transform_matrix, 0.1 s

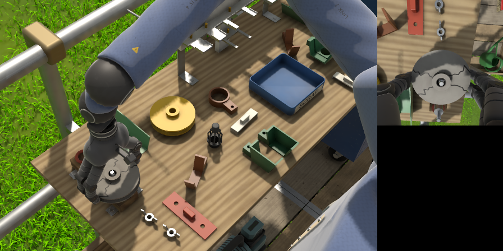R 586 213 81, 1 1 -100, -7 100 1, 116, tips 0 -69 177, 15 70 179, -15 69 179. Camera 2 493 1066, 46 -41 -79, -67 -75 0
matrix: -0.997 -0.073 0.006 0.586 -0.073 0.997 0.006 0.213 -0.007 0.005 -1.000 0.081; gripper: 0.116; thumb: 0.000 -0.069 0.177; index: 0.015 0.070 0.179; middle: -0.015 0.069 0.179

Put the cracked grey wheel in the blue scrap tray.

matrix: -0.997 -0.072 0.006 0.585 -0.072 0.997 0.006 0.212 -0.006 0.005 -1.000 0.110; gripper: 0.101; thumb: 0.000 -0.037 0.176; index: 0.015 0.042 0.179; middle: -0.015 0.041 0.179
